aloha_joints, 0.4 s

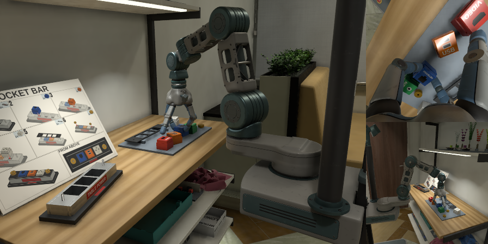R joints -2 19 8 115 0 58 -20, 544 -87 49, 0 0 -100, 100 7 0, 35, tips 0 -27 157, 120 0 141, 0 27 157, -121 0 141. Torso joints 517. Base. Camera -159 871 392, 56 -78 -26, -82 -58 -2
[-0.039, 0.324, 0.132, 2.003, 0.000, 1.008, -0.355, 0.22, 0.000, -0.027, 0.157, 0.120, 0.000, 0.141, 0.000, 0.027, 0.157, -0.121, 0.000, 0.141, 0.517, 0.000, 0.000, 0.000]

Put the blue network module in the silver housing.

[-0.032, 0.313, 0.069, 1.909, 0.000, 1.164, -0.351, 0.13, 0.000, -0.011, 0.150, 0.109, 0.000, 0.150, 0.000, 0.001, 0.144, -0.110, 0.000, 0.149, 0.517, 0.000, 0.000, 0.000]
